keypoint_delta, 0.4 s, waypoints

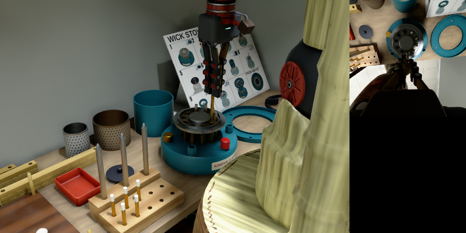R 97 347 818, -2 100 1, 76 0 65, 7. Camera 564, 0 46 89, 100 1 0

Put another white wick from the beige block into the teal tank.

R501525500505499504495499495
